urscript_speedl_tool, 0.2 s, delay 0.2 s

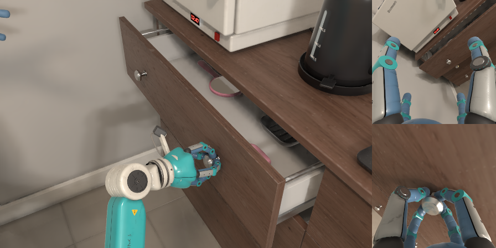R 39 596 586, 77 32 56, 63 -17 -76, 18, tips 0 -18 122, 9 0 120, 0 13 121, -23 0 122. L -407 299 772, 84 29 45, 49 -5 -87, 126, tips 0 73 123, 73 0 123, 0 -73 123, -73 0 123. Camera 671, -2 64 77, 100 3 0

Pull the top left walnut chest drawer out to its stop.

speedl(in_tool([-0.030, -0.021, -0.101, 0.00, 0.00, 0.00]), a=5) # right
rq_move(249) # right
set_thumb([0.000, 0.000, 0.000]) # right
set_index([0.000, -0.005, 0.000]) # right
set_middle([0.000, 0.000, 0.000]) # right
set_ring([0.000, -0.005, 0.000]) # right
speedl(in_tool([0.000, 0.000, 0.000, 0.00, 0.00, 0.00]), a=5) # left
rq_move(0) # left
set_thumb([0.000, 0.000, 0.000]) # left
set_index([0.000, 0.000, 0.000]) # left
set_middle([0.000, 0.000, 0.000]) # left
set_ring([0.000, 0.000, 0.000]) # left
